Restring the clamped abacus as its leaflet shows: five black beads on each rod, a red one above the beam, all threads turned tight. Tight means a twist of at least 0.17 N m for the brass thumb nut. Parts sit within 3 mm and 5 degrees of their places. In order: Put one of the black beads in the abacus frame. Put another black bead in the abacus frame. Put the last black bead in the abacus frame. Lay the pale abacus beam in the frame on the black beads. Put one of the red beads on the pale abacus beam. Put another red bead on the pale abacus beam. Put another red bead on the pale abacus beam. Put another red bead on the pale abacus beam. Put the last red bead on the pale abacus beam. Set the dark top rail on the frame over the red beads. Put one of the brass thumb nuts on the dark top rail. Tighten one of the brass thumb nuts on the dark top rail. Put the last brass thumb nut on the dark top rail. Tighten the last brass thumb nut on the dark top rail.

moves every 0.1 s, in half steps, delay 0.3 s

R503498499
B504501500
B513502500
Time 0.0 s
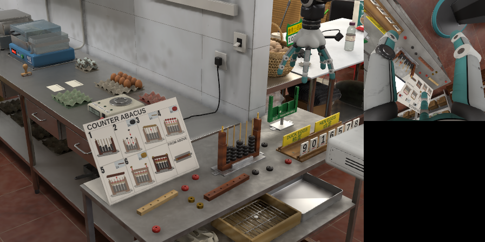C525 R607636647500600500420500440158t500410647i585472647m553573647r447573647l415472647e649533564

B525504500
B535507500
B540508500
B540507501
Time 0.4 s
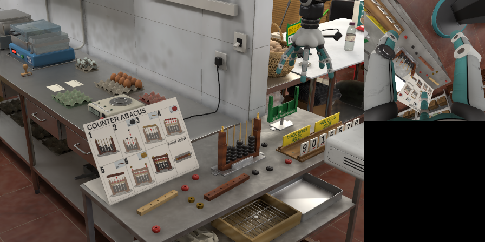C525 R605636649500600500420500440158t500410647i585472647m553573647r447573647l415472647e647533566

B536506501
B526505500
B514503500
hold
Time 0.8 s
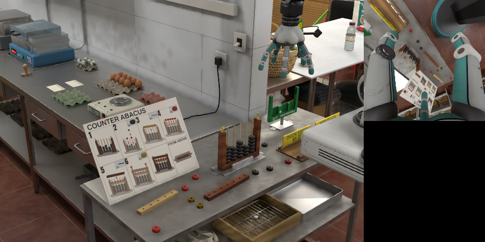C525 R591636662500600500420500440158t500410647i585472647m553573647r447573647l415472647e635533577

hold
hold
hold
hold
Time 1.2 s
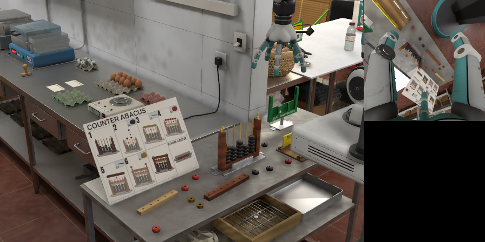C525 R587636665500600500420500440158t500410647i585472647m553573647r447573647l415472647e630533581

hold
hold
hold
hold
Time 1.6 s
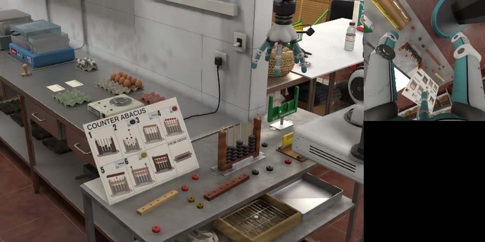C525 R587636665500600500420500440158t500410647i585472647m553573647r447573647l415472647e630533582

Ri505498498l495498498
Ri514496493l486496493
Ri518494490l482494490
Ri520494486l480494486
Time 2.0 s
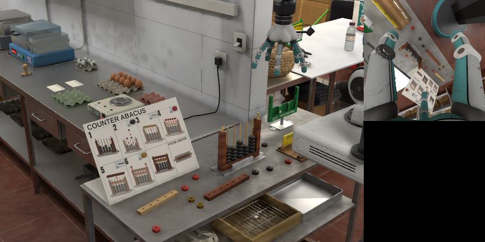C525 R587636665500600500420500440158t500410647i586472647m553573647r447573647l414472647e630533582

Ri515495489l485495489
Ri510497492l490497492
hold
hold
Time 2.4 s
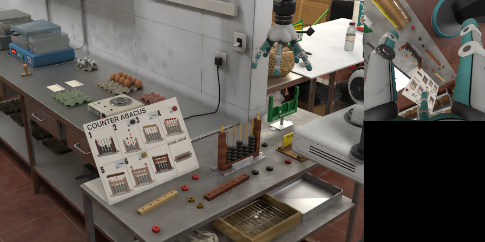C525 R587636665500600500420500440158t500410647i606466635m553573647r447573647l394466635e630533582

R500512500500508500500t500502500m499498500r501498500
R498524499500516500500t500505500m497496500r503496500
R497534501500522500500t500508500m495493500r505493500
R497538501500524500500t500510500m494492500r506492500
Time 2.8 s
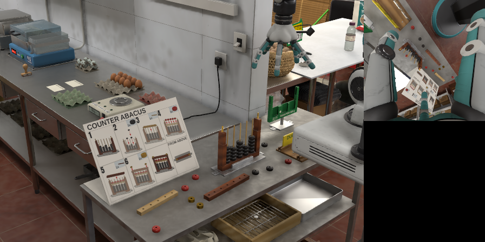C525 R587636665500600500420500440158t500410647i613463629m553573647r447573647l387463629e630533582

R497540501500526500500t500510500m494492500r506492500
R496538502500526500500t500508500m494492500r506492500
R496538499500526500500t500506500m494491500r506491500
R496540499502526501500t500505500m494491500r506491500
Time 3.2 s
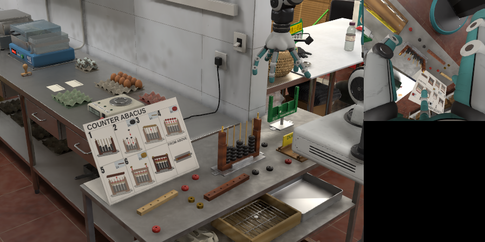C525 R586644665501600500411500455142t500421647i613463629m546564647r454564647l387463629e628534585

R497540501502526501500t500506500m494491500r506491500
R497538501500526500500t500507500m493491500r507491500
R497538501500526500500t500508500m493491500r507491500
R497540501502524501500t500508500m493491500r507491500
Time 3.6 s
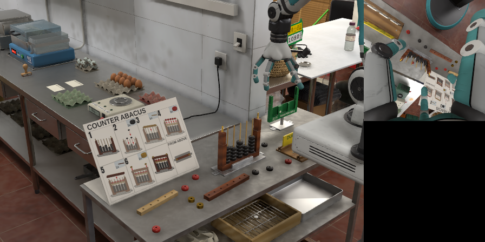C525 R585653666500600500404500473120t500429647i613463629m539554647r461554647l387463629e625535590

R497540501502524501500t500508500m493491500r507491500
R496540499499526502500t500508500m493491500r507491500
R496538499499526502500t500508500m493491500r507491500
R497538501500526500500t500509500m493490500r507490500
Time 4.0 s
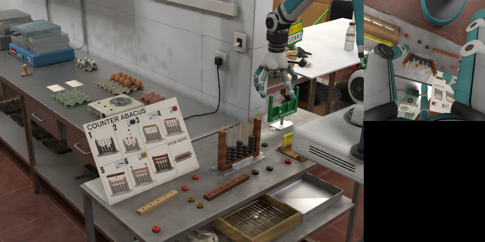C525 R583662666500600500400500492096t500439647i613463629m531543647r469543647l387463629e622537595

R497538501500526500500t500510500m493490500r507490500
R496540499502526501500t500511500m493490500r507490500
R496540499502526501500t500511499m496495499r504495499
R497538501500526500500t500511499m497495499r503495499
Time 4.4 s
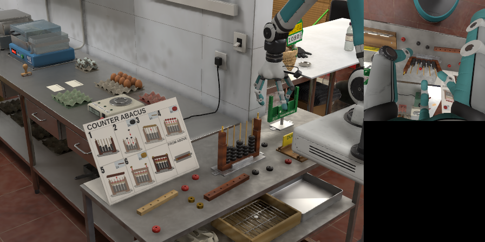C525 R582671666500600499401500512070t500450647i613463629m523532647r477532647l387463629e619539600

R497538501500526500500t500511500
R497538501500526500500t500505500m500499500r500499500
R496538499500526500500t500507497i499500501m494493497r506493497l501500501
R496540499502526501500t500501500i499500500m499500500r501500500l501500500
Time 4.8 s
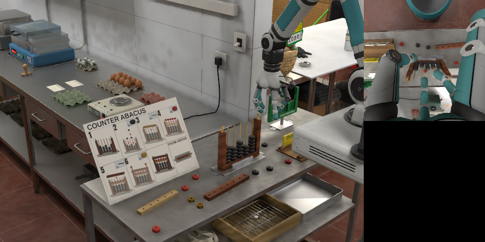C525 R581680667500600500405500531048t500463646i613463629m518524646r482524646l387463629e616542606

R497540501502526501500t500502500
R497538501500526500500t500509497i499500501m496494497r504494497l501500501
R497538501500524500500t500499501i503499497m501501501r499501501l497499497
R496540499500524500500t500498501
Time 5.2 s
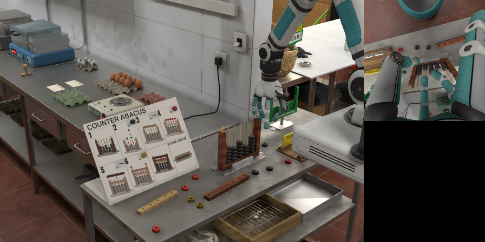C525 R579689667500600500413500550039t500469646i611464631m515521645r485521645l389464631e612546611

R494540501502526501500t500497502
R497538501502526501500i503499497m502502501r498502501l497499497
R497538501500526500500
R497540501500526500500
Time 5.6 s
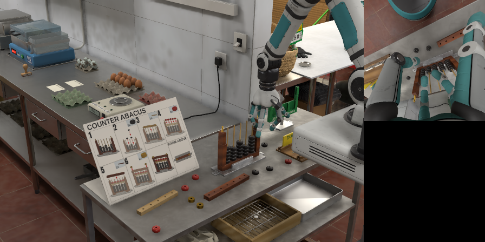C525 R578698667501600499424501565039t500470646i610464632m515522646r485522646l390464632e608551617

R494540501502526501500i503499497l497499497
R496538499501526503500
R496538499499526502500
R497540501500526500500
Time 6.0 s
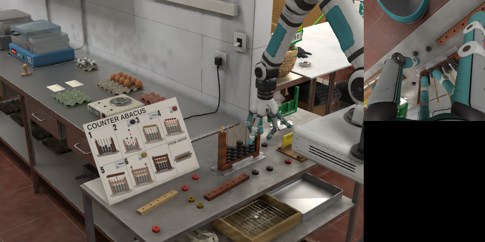C525 R577707668501600500439501579041t500471646i611464631m517523647r483523647l389464631e604556622

R497540501500526500500
R497538501500526500500
R497538501502524501500
R496540499502524501500
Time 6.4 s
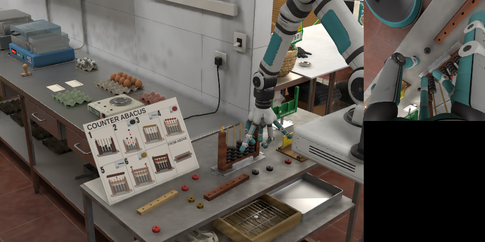C525 R575716668500600499455501590041t500471646i611464631m517523647r483523647l389464631e601562627

R496540499500526500500
R497538501500526500500
R497538501500526500500
R497540501502526501500
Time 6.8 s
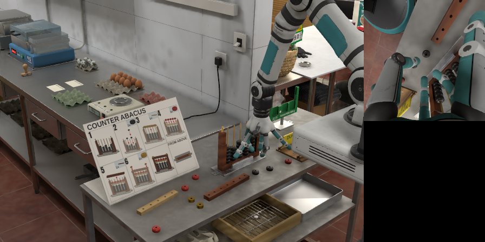C525 R574724668500600500473500596041t500471646i611464630m517523647r483523647l389464630e598569631

R497540501502526501500
R498536499500524500500
R500522500500516500500
hold
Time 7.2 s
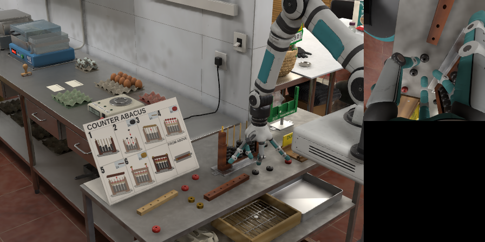C525 R573733668500600500493500600041t500471646i611464630m517523647r483523647l389464630e594576635

hold
hold
hold
hold
